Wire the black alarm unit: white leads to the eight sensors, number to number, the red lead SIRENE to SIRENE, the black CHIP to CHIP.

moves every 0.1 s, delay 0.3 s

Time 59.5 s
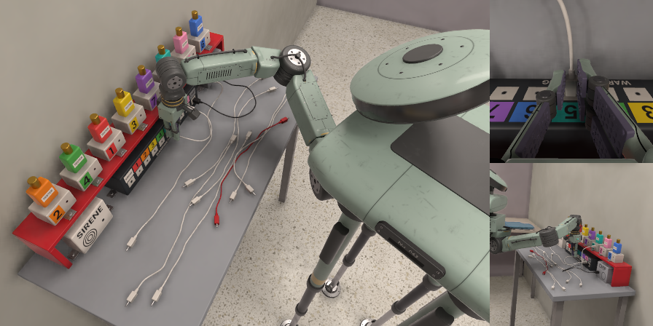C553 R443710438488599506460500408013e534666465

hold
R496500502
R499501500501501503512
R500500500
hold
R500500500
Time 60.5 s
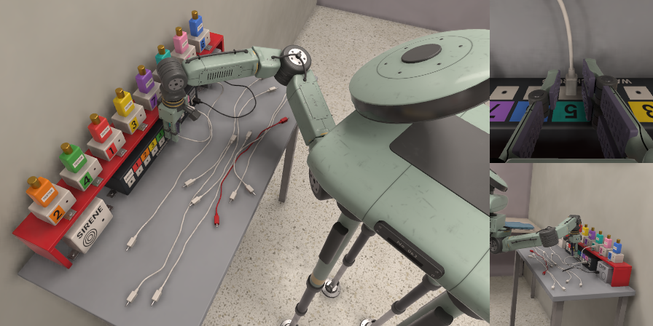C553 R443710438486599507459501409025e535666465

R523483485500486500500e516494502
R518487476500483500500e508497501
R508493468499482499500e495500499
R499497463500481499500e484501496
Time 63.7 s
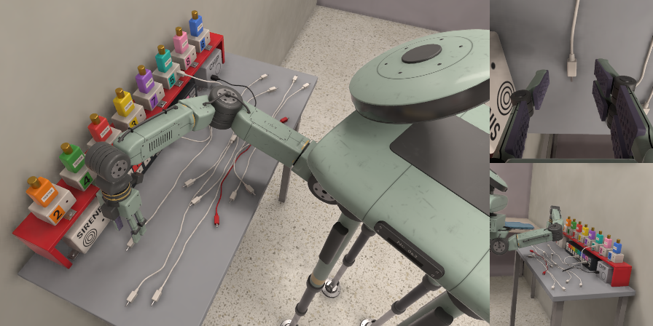C553 R424707351494599486592500461051e484671426

R500514500
R500507500
R500502500
hold
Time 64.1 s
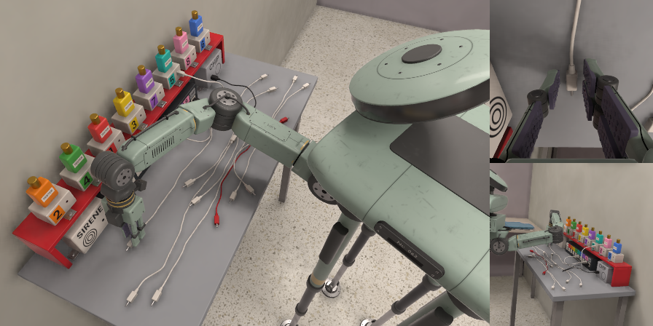C553 R424716351494599486592500461025e484675428

R500500500500500500475
hold
hold
hold
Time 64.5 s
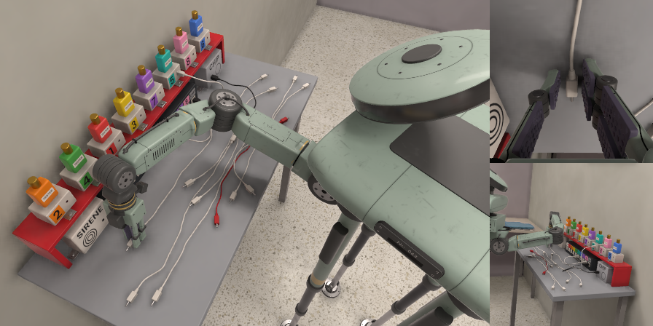C553 R424718351494599485592500461025e484676428

hold
hold
hold
hold
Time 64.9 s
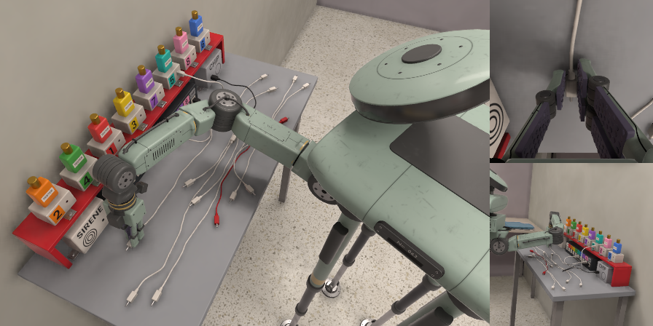C553 R424718351494599485592500461013e484676428

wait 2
R500490500
R500478501500502500500
R502467505500505500500
R503459509500509500500e508477501
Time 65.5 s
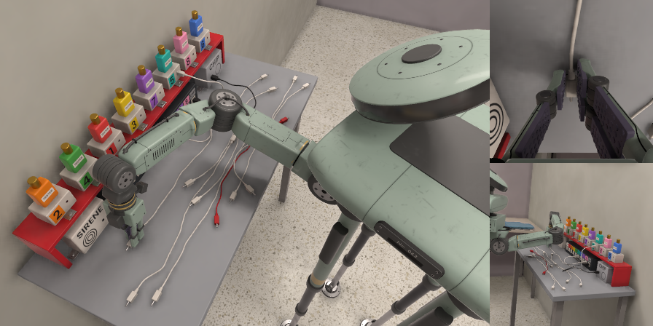C553 R424717351494599486592500461013e484676428

R506455516500511500500e512473504
R508453523500512500500e515475508
R509455527500512500500e517476509
R509455528500512499500e518476508
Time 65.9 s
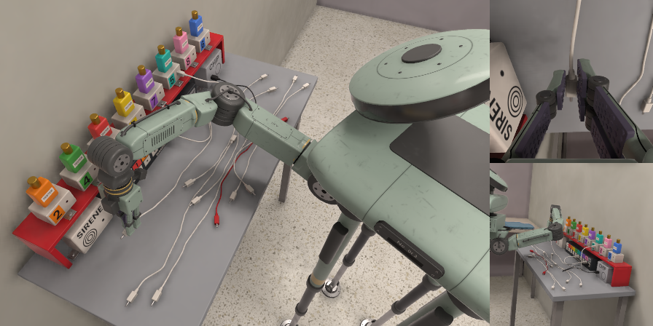C553 R425702354492599486588500452013e486669428

R510455529500512499500e518477507
R510458530500512500500e518479507
R512464535501512500500e521482511
R514469541501512500500e523485515
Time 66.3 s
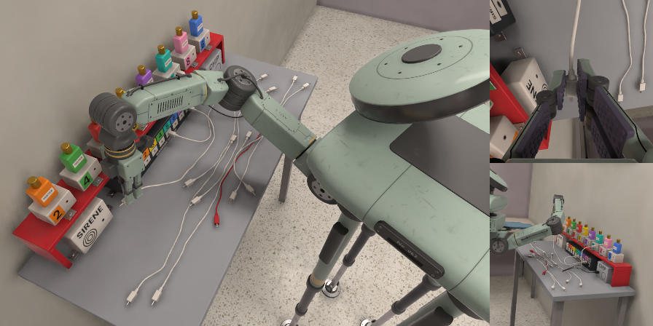C553 R429684364490599487579500439013e493658431

R516477545500512500500e526491520
R517485549500512499500e528495523
R517490549500512499500e528498523
R518490550500512500500e529499522
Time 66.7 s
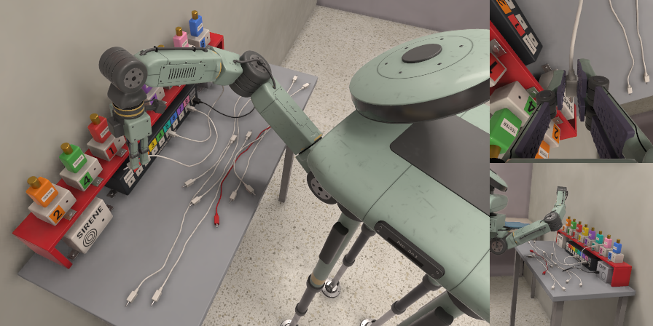C553 R434668379488599489567500425013e502651437

R518491550501512500500e529499520
R517491549501512499500e527499516
R518491550500512499500e527499515
R518492550500512500500e528500514
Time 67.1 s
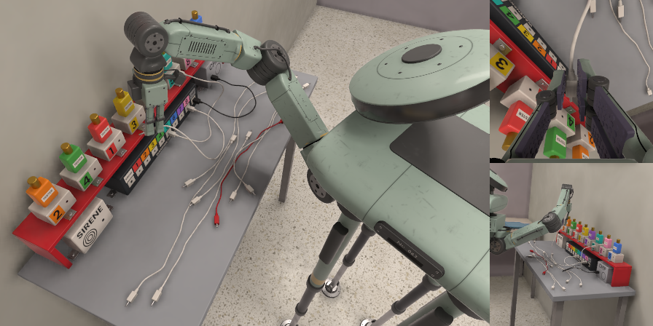C553 R442661404485599491550500413013e515650447

R518491551501512500500e526499512
R518491550501512499500e524499509
R519493549500512499500e526497507
R521495549500512500500e529496506
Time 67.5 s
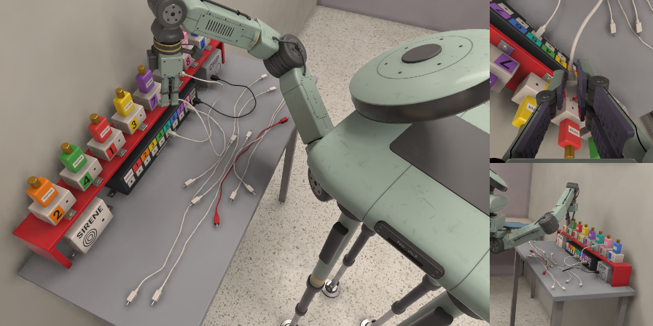C553 R450658426484599494533500406013e528649454

R523496548501512500500e530495505
R524498547501512500500e528497505
R526499547500512500500e527499505
R526501546500512500500e525500504
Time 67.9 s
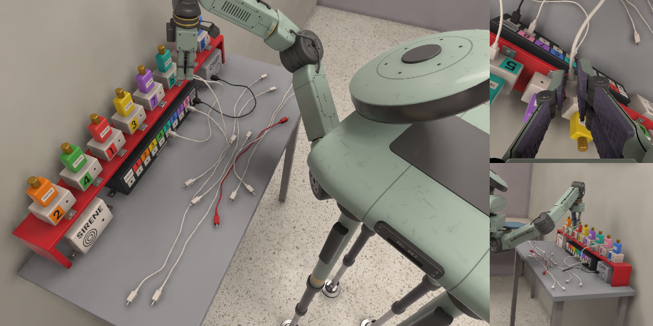C553 R459655447484599497515499401013e539648458

R527500548501512500500e524499502
R527500547501512500500e520499501
R526502546500512499500e517500501
R523507545500512499500e513502502
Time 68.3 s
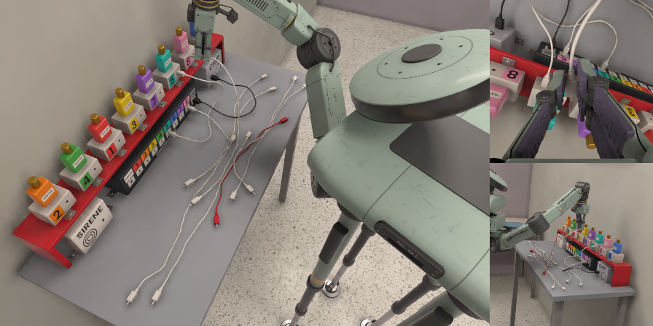C553 R470654468483599500497499400013e551648460

R513520540501512500500e511509506
R502534533501512500500e508517509
R491544523501512500500e504520511
R482545513500511500500e498520510
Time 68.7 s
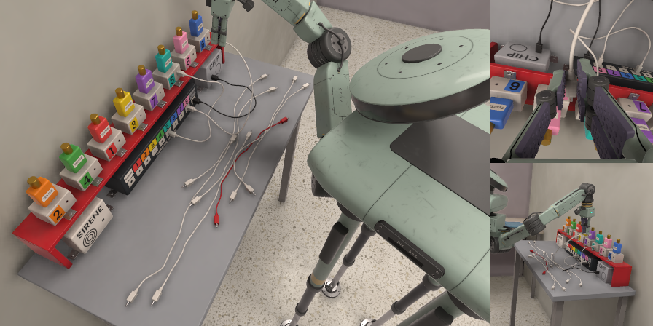C553 R481656488484599503479499402013e559648461

R475538509500508500500e488516508
R471527510500505500500e479511504
R474516510
R480506508
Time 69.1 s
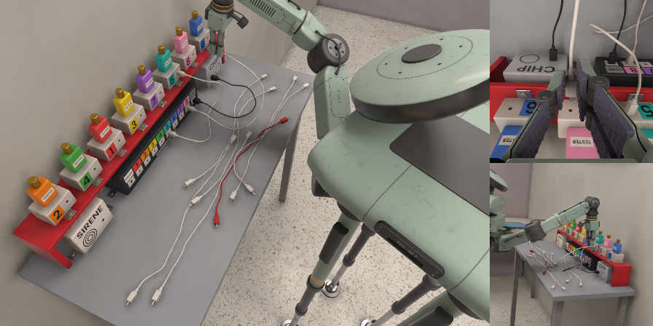C553 R476675497485599506463500407013e560656465

R489501504
hold
hold
hold
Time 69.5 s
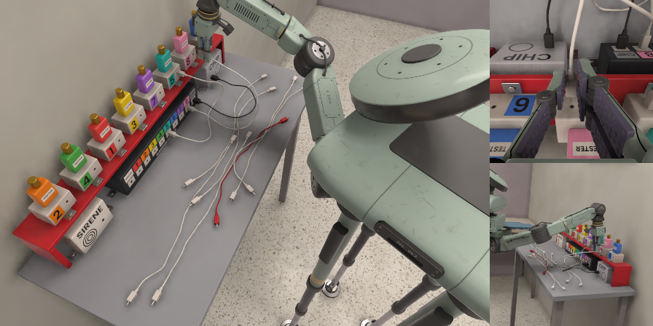C553 R467681501486599506460499408013e551660466

hold
R499500500
R497500501
R495500501
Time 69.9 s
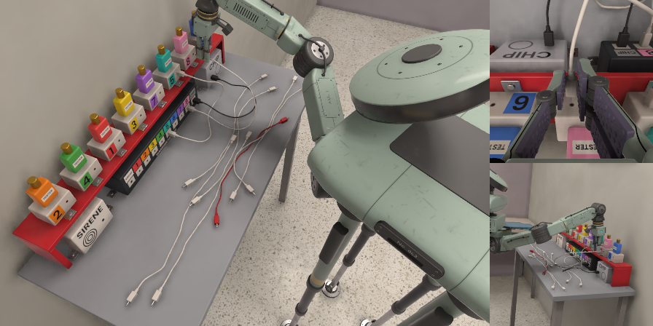C553 R466681501485599506460500408013e550660466

R495500502
R496500502501500500500
R496500502
R495500502
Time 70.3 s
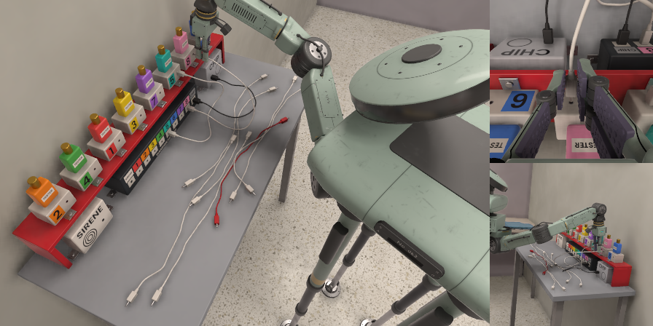C553 R464681501485599506460500408013e549660466

R495500502
R494500503
R494500503
R493500503
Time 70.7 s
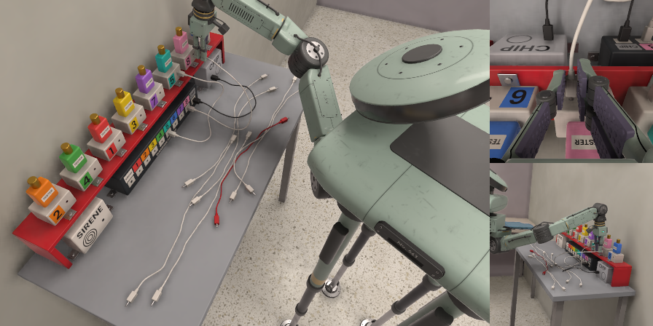C553 R463681502486599506460500408013e546660465

R492500504
R491500504
R490500505
hold
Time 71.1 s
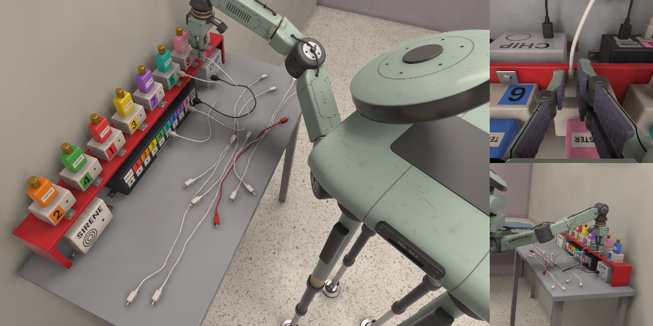C553 R462681503487599506460500408013e544660465

hold
hold
hold
hold
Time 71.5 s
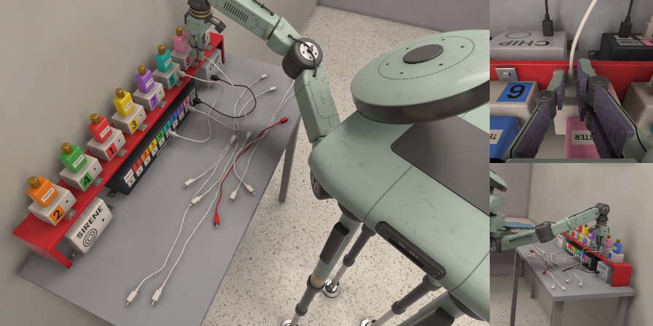C553 R461681503488599505461500408013e541659464

hold
hold
hold
hold
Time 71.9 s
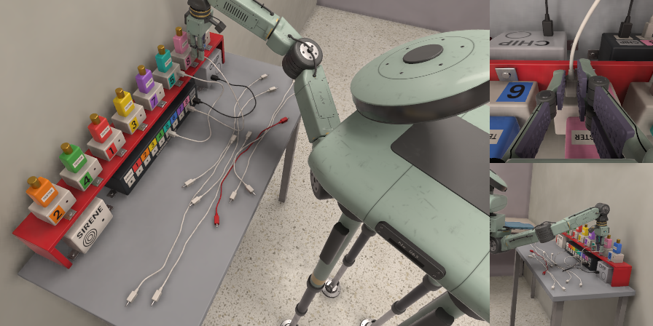C553 R461681503488599505461500408013e541659464

hold
hold
hold
hold
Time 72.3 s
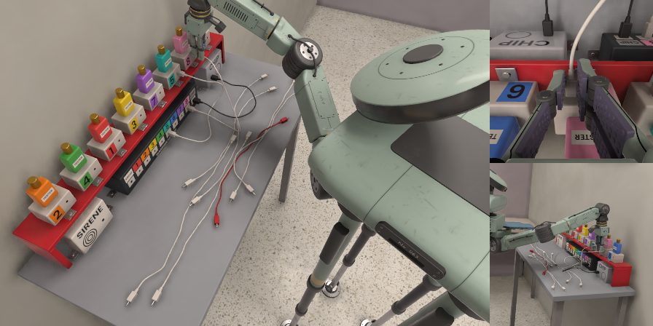C553 R461681503488599505461500408013e541659464

hold
hold
hold
R496501502
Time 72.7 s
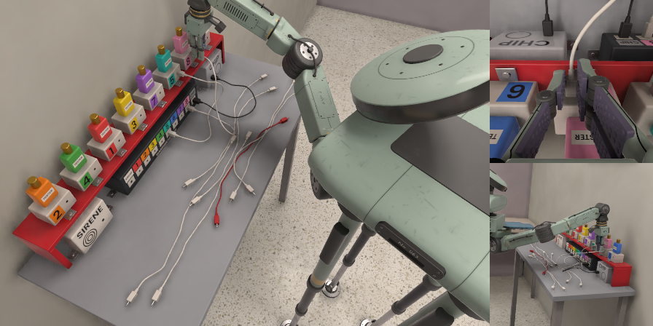C553 R461681503488599505461500408013e541659464

R500501500501501503512
hold
R500500500
hold
